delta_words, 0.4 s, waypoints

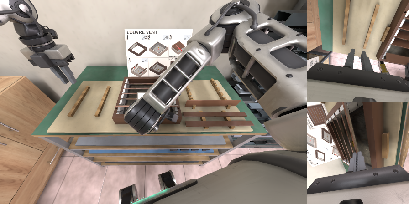R -26 334 270, -1 71 71, 0 71 -71, 2. L -327 241 326, 0 100 0, 100 0 1, 20. Base. Head -17 49. Camera 441, 0 75 66, 100 0 0

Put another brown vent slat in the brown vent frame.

R down 5 away 5 tipaway 0 close 2 L right 0 B500500500
